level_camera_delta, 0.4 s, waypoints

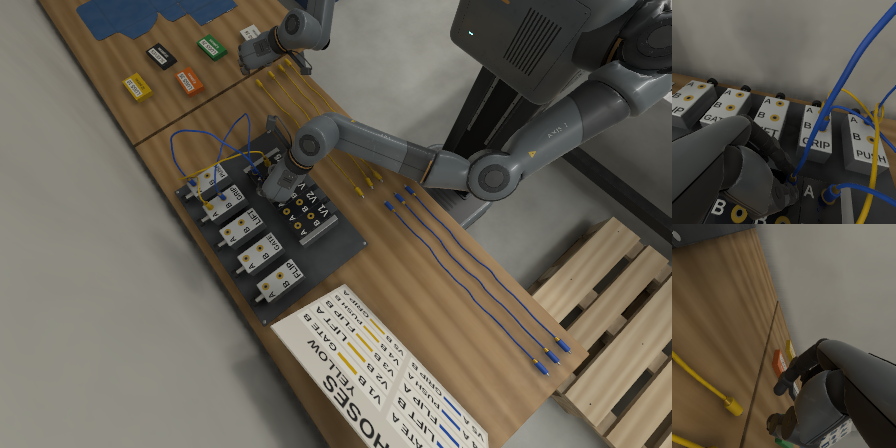R -277 683 741, -41 76 50, -87 -18 -45, 10, tips 17 27 124, 25 65 125, 6 44 74, -13 40 66. L -209 687 359, -48 78 41, 38 -24 90, 0, tips 16 -34 124, 24 -56 124, 6 -45 63, -14 -43 56. Base. Camera 754, -4 94 34, 100 5 0

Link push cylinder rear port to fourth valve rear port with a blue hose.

R501500500500500500501t500500500i500501500m500500500r500500500 L500498500500500500504t500503500i500497500m500500500r500500500 B500500500
